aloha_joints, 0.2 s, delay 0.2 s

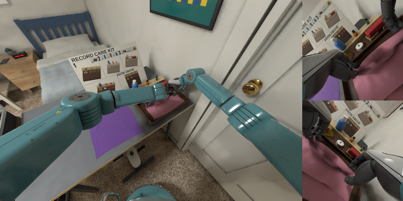R joints 66 17 -52 53 58 -53 -14, 670 -135 53, 1 1 -100, 81 58 1, 29, tips 15 25 124, 21 69 125, 4 69 125. L joints 77 -2 -92 60 36 -86 105, 587 17 33, 0 -1 -100, -82 -57 0, 0, tips 16 -42 123, 21 -55 125, 4 -53 124. Torso joints 287. Base. Head 0 49. Camera 154 0 559, 66 0 -75, 0 -100 0
[1.339, -0.034, -1.612, 1.045, 0.622, -1.498, 1.825, 0.00, 0.016, -0.042, 0.123, 0.021, -0.055, 0.125, 0.004, -0.053, 0.124, 1.149, 0.296, -0.901, 0.919, 1.010, -0.934, -0.236, 0.31, 0.015, 0.025, 0.124, 0.021, 0.069, 0.125, 0.004, 0.069, 0.125, 0.287, 0.000, 0.000, 0.000, 0.001, 0.848]

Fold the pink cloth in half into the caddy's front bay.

[1.339, -0.034, -1.612, 1.045, 0.622, -1.497, 1.825, 0.00, 0.017, -0.053, 0.119, 0.021, -0.045, 0.121, 0.004, -0.051, 0.123, 1.136, 0.276, -0.900, 0.872, 1.013, -0.899, -0.267, 0.31, 0.015, 0.024, 0.124, 0.021, 0.069, 0.125, 0.004, 0.069, 0.125, 0.287, 0.000, 0.000, 0.000, 0.001, 0.848]
